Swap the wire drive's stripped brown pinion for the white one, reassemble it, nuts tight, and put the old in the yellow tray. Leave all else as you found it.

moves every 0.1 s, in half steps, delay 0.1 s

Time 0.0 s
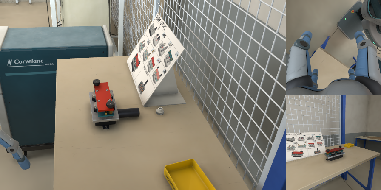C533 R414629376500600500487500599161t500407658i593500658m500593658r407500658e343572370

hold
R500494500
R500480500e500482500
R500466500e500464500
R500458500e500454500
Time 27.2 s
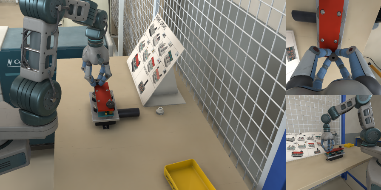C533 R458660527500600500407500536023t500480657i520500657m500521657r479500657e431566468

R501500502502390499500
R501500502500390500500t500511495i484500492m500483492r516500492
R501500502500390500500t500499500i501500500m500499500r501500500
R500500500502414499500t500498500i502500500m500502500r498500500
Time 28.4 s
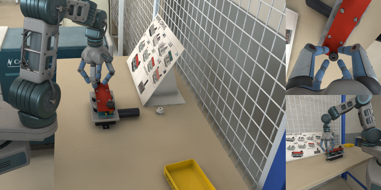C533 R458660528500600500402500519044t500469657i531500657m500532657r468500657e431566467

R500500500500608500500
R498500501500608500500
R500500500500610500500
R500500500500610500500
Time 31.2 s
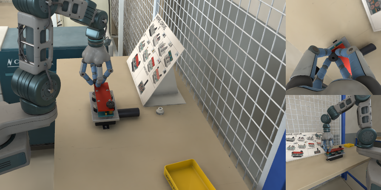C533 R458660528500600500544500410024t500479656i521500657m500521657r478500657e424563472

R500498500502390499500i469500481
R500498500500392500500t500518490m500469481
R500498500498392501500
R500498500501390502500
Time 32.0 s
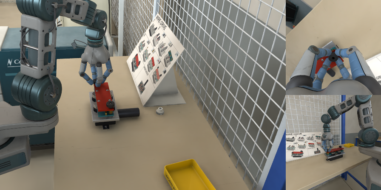C533 R458660528500600500589500546023t500479656i520500657m500521657r478500657e428564469

R502500499500392500500
R502500499498390501500
R502498499498390501500
R500500500500392500500
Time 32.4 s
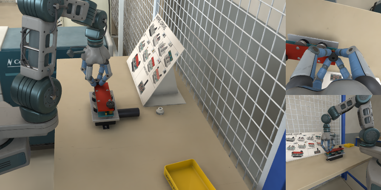C533 R458660528500600500528500596023t500479656i520500657m500521657r479500656e430565468

R500500500500392500500
R501500502500390500500
R501500502500390500500
R501500502500390500500
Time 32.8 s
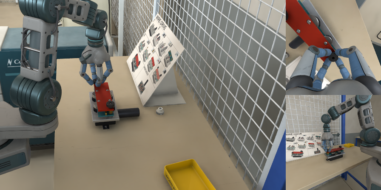C533 R458660528499600500452500588023t500479656i520500657m500521657r479500656e431565468

R501500502499390498500
R501500502501390497500
R501500502502392499500
R501500502500392500500
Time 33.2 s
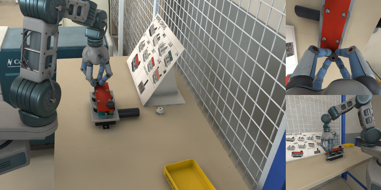C533 R458660527500600500404500526023t500479656i520500657m500521657r479500656e431566467

R501500502500390500500t500514493i476500486m500476486r523500487
R501500502500390500500t500505498i491500496m500491496r508500496
R500500500502398499500t500499500i501500500m500501500r499500500
R500496500502434499500t500497500i503500500m500503500r497500500
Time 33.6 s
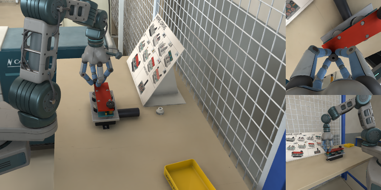C533 R458660527500600500413500450024t500479656i521500657m500522657r478500657e432566467

R500492500500482500500t500495500i505500500m500505500r495500500
R500494500500540500500t500491501i510500500m500509500r492500500
R500496500500586500500t500493501i508500500
R500500500500606500500m500505500e502502499
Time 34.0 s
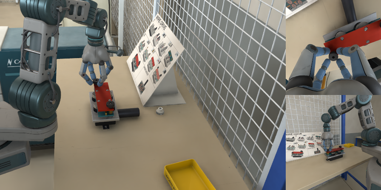C533 R458659528500600500413500451039t500471657i528500657m500529657r471500657e431566466

R500500500500610500500
R500500500500610500500
R500500500500610500500
R498500501500608500500
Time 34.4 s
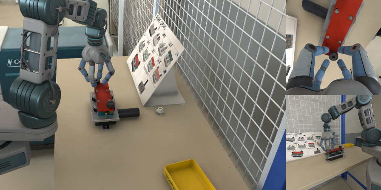C533 R458659528500600500404500528044t500469657i532500657m500532657r468500657e431566466

R500500500500608500500
R500500500500608500500
R500500500498610501500
R500500500500610500500
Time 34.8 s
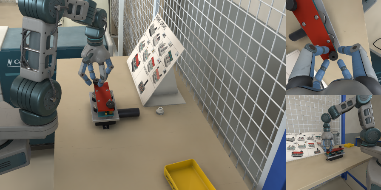C533 R458659528501600500453500588044t500469657i532500657m500532657r468500657e430565467

R500500500500610500500
R500500500500608500500
R500500500501608502500
R500500500500608500500e500500500
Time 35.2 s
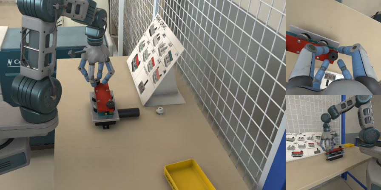C533 R458659528500600500530500595044t500469657i532500657m500532657r468500657e429565468

R499500498500610500500
R501500497500610500500
R500500500500608500500
R501500502500608500500
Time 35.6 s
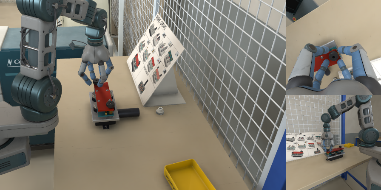C533 R458659527500600500589500545044t500469657i532500657m500532657r468500657e429564469

R500500500500610500500
R500500500500610500500
R500498500502608499500t500504500i495500500m500495500r504500500
R500500500502608499500
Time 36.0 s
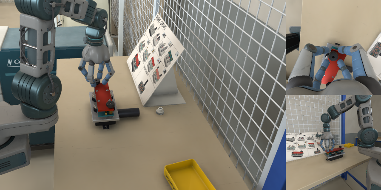C533 R458659528500600500597500477044t500469657i532500657m500532657r468500657e427564470

R500500500500610500500t500504500
R500500500500610500500t500504500i495500500m500495500r504500500e496498505
R500500500500602500500t500504500i495500500m500495500r504500500
R501500497500564500500t500504500i495500500m500495500
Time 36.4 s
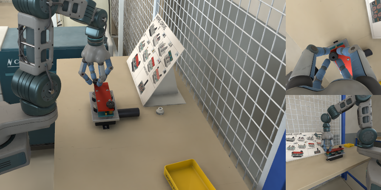C533 R458659528500600500543500410033t500474657i526500657m500526657r473500657e425563471

R500500500500524500500t500504500i495500500m500495500r504500500
Rt500499500i495500500m500498500r504500500
Ri500500499m500500499
Rt500505498i493500497m500492497r506500498
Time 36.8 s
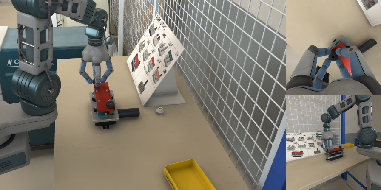C533 R458659528500600500524500403028t500476657i522500658m500523658r476500658e425563471

R500498500t500514494i480500490m500480490r518500491
R500496500t500520491i471500484m500471484r527500485
R500494500500476500500t500515493i477500487m500476487r522500488
R500494500500434500500t500516492i475500485m500474485r525500486
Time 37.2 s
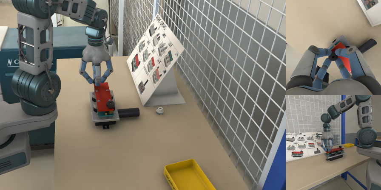C533 R458659528500600500526500404024t500479656i521500657m500522657r478500657e425563471

R500494500500402500500t500518491i472500483m500471483r527500484
R500494500500392500500t500520489i469500481m500468480r530500481
R499494498500392500500
R499494498500390500500
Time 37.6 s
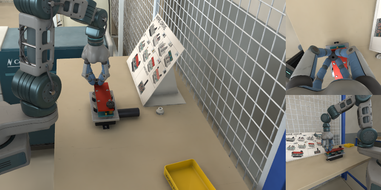C533 R458659528500600500582500442023t500479656i520500657m500521657r478500657e426563471

R500494500500390500500
R500494500501390502500
R500494500501390502500
R500494500500392500500
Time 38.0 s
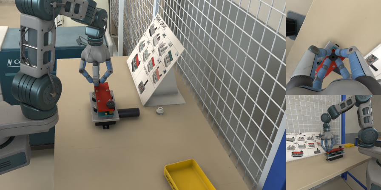C533 R458659528500600500598500518023t500479656i520500657m500521657r478500657e428564469

R500494500500392500500
R502494499500390500500
R502494499500390500500
R502496499500392500500
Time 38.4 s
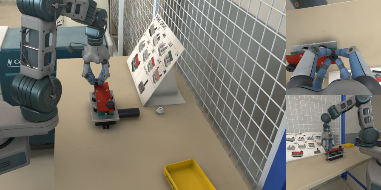C533 R458659528500600500555500583023t500479656i520500657m500521657r478500657e429564468

R502496499500392500500
R502494499500390500500
R502494499500390500500
R501496502500390500500
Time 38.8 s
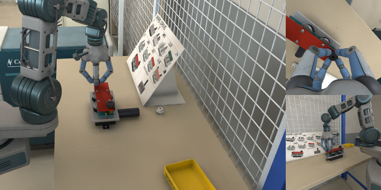C533 R458659528500600500479500598023t500479656i521500657m500521657r478500656e430565468

R501496502500392500500
R501496502502392499500
R501496502502390499500
R501496502502390499500m499468480r529501482
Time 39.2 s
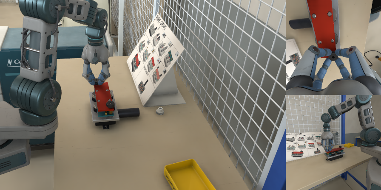C533 R458659527499600500422500562023t500479656i521500657m500521657r478500656e431565467

R501496502500390500500
R501496502502390499500
R501496502502390499500
R501496502502392499500
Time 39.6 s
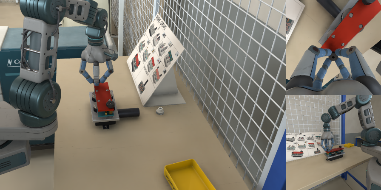C533 R458659527499600500401499487023t500479656i521500657m500521657r478500656e431566467

R500498500500416500500
R500500500500456500500
hold
Rt500517491i472501483m499471482r525501485
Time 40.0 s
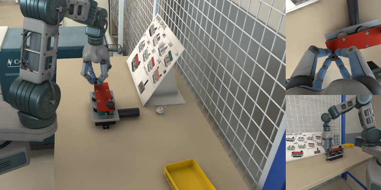C533 R458658528500600500425500434023t500479656i520500657m500521657r478500656e432566466

Rt500513494i478501488m499477487r520501490
Ri479501489m499478488r518501491
R500496500t500511495i480501490m499479489r517501492
R500488500i481501490m499480490r516501492
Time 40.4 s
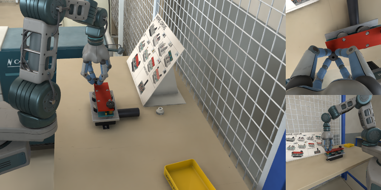C533 R458658528500600500425500434024t500479656i521500657m500521657r478500657e432566466

R500478500t500510495i482501490m499481490r516501492
R499474498500502500500t500510496i483501491m499482491r515501493
R500478484500510500500i483501492m499482491r515501493
R502484468500520500500t500510496i484501492m499483491r514501493
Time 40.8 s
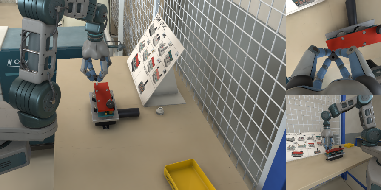C533 R458654527500600500424500435024t500478657i521500657m500521657r478500657e431565465

R502492452500530500500i484501492m499483491r514501493
R503500442500536500500i484501492m499483492r514501494
R504504440498538501500t500511495i482501491m499481490r516501492
R504504440498540501500t500512494i480501489m499479489r518501491
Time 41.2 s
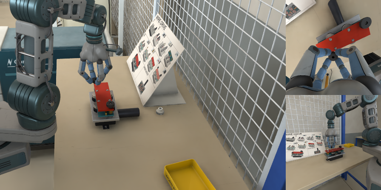C533 R458653517500600501411501454024t500478657i521500657m500521657r477500657e429564457

R503502438498540501500t500514493i478501488m499477487r520501489e491498450
R503502438500540500500i478501488m499477487r520501489
R503502438500540500500i478501488m498477487r520501490
R502504441498538501500i478501488m498477487r520501490
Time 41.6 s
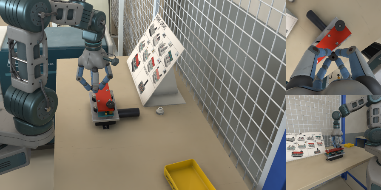C533 R459653505500600500403500478024t500479656i521500657m500521657r478500657e426563446

R502504441498538501500i478501488m498477487r520501490
R504504437500540500500i478501488m498477487r519501490
R503506438500540500500i478501488m498477487r519501490
R504510440498538501500i478501488m498477487r519501490
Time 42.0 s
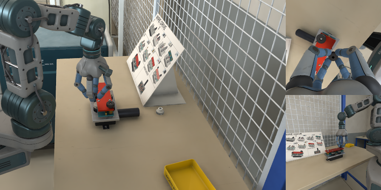C533 R460655491500600501401500510024t500479656i521500657m500521657r478500657e422563436

R504514440498538501500i478501488m498477487r519501490
R504516440500538500500i478501488m498477487r519501490
R503516442500538500500i478501488m498477487r519502490
R502518445498536501500t500511495i481502490m498480489r516502492
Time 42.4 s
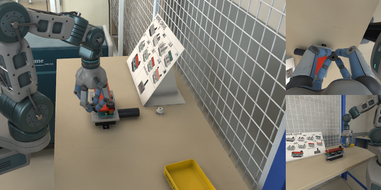C533 R460658478500600501407500538024t500479656i521500657m500521657r478500657e418563429

R501532451497532499500t500512494i479502489m498478488r518502491
R502550452499530498500t500511495i481502490m498480489r516502492e505498488
R503564450500532500500t500509496i484502492m498482491r514502494e515498491
R502568445500534500500t500511495i481502490m498480489r516502492e520502495
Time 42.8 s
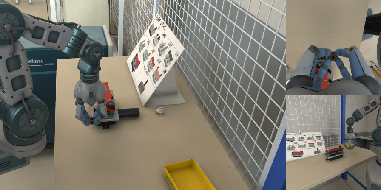C533 R461664469500600500417500556024t500479656i521500657m500521657r478500657e416563425

R502564457500528500500t500513494i479502489m498478488r518502491
R500556472500518500500i478502488m498477487r520502490
R501544486i478502488m498477487r520502490
R501534495i478502488m498477487r520502490e515508505
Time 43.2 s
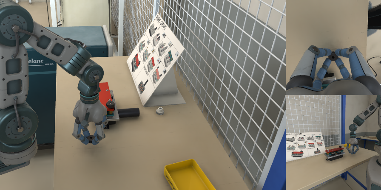C533 R461679460499600500431500572024t500479656i520500657m500521657r478500657e421563426

R500522500i478502488m498477487r519502490
R497514499502502499500t500510496i483501492m498482491r515501493
Rt500503499i494500498m499494498r505500498
Rt500499500i501500500m500501500r499500500
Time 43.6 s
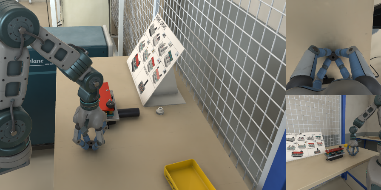C533 R461683459500600500431500573024t500478657i521500657m500521657r478500657e424565428

Rt500497500i503500500m500503500r497500500
Rt500495500i505500500m500505500r495500500
Rt500491500i510500500m500509500r492500500
Rt500493500i508500500r494500500
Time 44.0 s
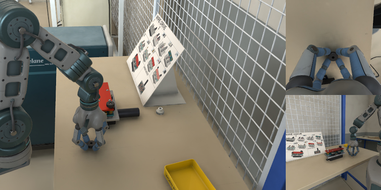C533 R461683459500600500431500573032t500474657i525500657m500525657r474500657e424565428

Rm500505500
Rt500499501
hold
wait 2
R501486502
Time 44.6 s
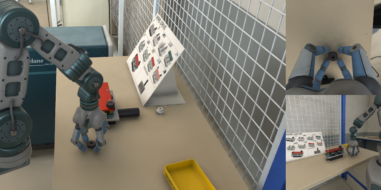C533 R461683459500600500431500573045t500468658i532500657m500532657r469500657e424565428

R501472502
R502458503500504500500
R505450509500510500500
R510446520498520501500
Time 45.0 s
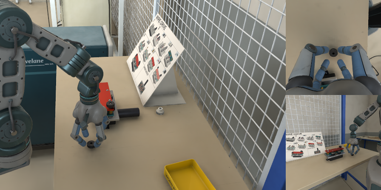C533 R461677460500600501433500574045t500468658i532500657m500532657r469500657e421564425

R514448531498532501500
R517452536498538501500
R520452537500538500500
R517452536500538500500
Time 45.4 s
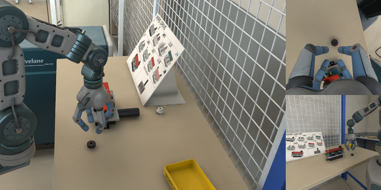C533 R464667465500600500448500586045t500468658i532500657m500532657r469500657e419563424

R517456536500538500500
R518462538500538500500
R518470538500536500500
R518478538500536500500
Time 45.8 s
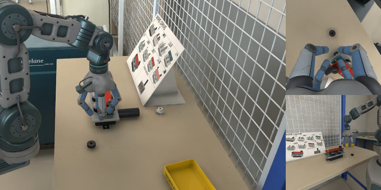C533 R468657474500600500477500597045t500468658i532500657m500532657r469500657e420563427

R517484536500538500500
R517488536500538500500
R517492536500538500500
R517494536500538500500
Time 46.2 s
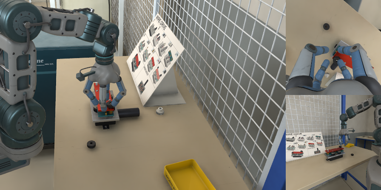C533 R472653482500600500505500600045t500468658i532500657m500532657r469500657e424563432

R517496536500536500500
R516506530502530499500
R511518522502520499500
R506528510500512500500
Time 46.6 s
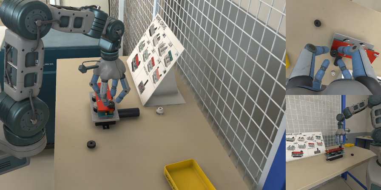C533 R475654489500600500529500596045t500468658i532500657m500532657r469500657e429564438

R500534504500504500500
R498528501
R499514498e504506495
R499506498
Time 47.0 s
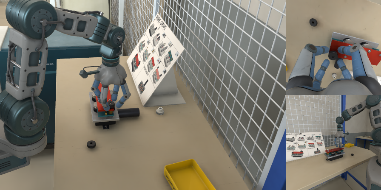C533 R475660490500600500532500595045t500468658i532500657m500532657r469500657e431565441

hold
R501500502
hold
hold
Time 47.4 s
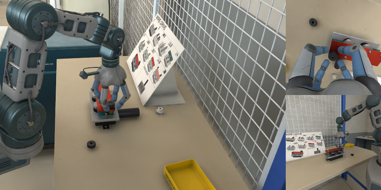C533 R475660490500600500532500595045t500468658i532500657m500532657r469500657e431566441

hold
R500500500500524500500
R500500500500550500500
R500500500500560500500
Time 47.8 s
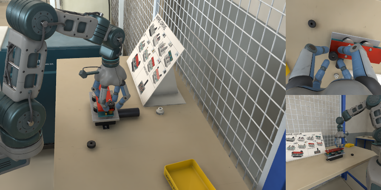C533 R475660490500600500542500591045t500468658i532500657m500532657r469500657e431566441

R500500500500556500500
R500500500500536500500
hold
hold
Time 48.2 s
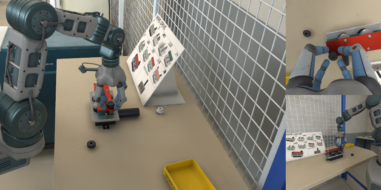C533 R475660490500600500569500572045t500468658i532500657m500532657r469500657e431565441

Rt500506500i495500500m500495500r504500501
hold
Rt500506500i495500500m500495500r504500500
Rt500506500i495500500m500495500r506500500
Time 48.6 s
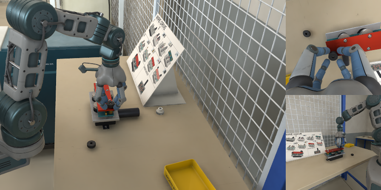C533 R475660490500600500569500572036t500473658i528500657m500528658r472500658e431565441

Rt500506500i495500500m500495500r506500500
Rt500503500i495500500m500495500
R500500500t500500499i495500500m500495500r506500500
Rt500503498i499500499m500499499r502500499
Rt500516493i481500491m500481491r520500490
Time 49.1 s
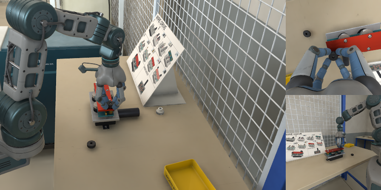C533 R475660490500600500569500572028t500476658i523500658m500523658r477500658e431565441

Rt500528485i464500477m500465477r536500476
R500500500500492500500t500534478i454500464m500455464r546500463
R501498502500456500500r545500464
R501498502500414500500i456500465
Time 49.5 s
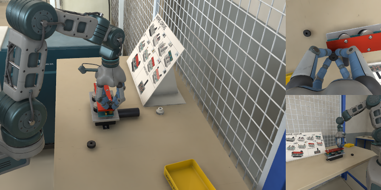C533 R475660489500600500568500574022t500480657i521500657m500521657r479500657e431565441

R501498502500392500500
R501498502500386500500t500532479
R500498500500386500500
R500498500500386500500
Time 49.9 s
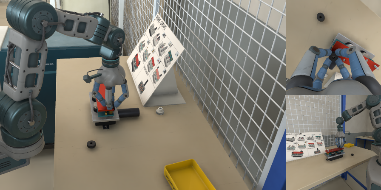C533 R475660489500600500504500600022t500480657i521500657m500521657r479500657e431566441

R500498500500388500500
R500498500500388500500
R500498500500386500500
R500498500502386499500
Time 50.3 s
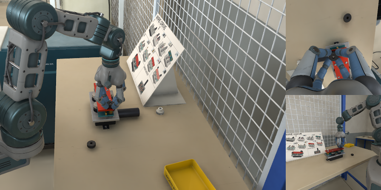C533 R475660489500600500422500563022t500480657i521500657m500521657r479500657e431566441

R500498500502388499500
R500498500500388500500t500525486i465500476m500465476r536500476e500506496
R500498500500388500500t500509496i487500494m500487494r513500494
R500498500500394500500t500499500i501500500m500501500r499500500
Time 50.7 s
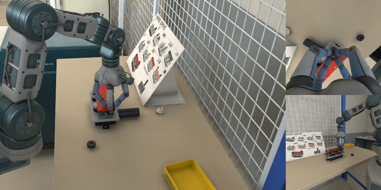C533 R475660489500600500401500486023t500480657i521500657m500521657r479500657e431566440

R500500500500432500500t500497500i503500500m500503500r497500500
R500500500500482500500t500495500i505500500m500505500r496500500
R500500500502542499500t500490500i509500500m500509500r491500500
R500500500500588500500
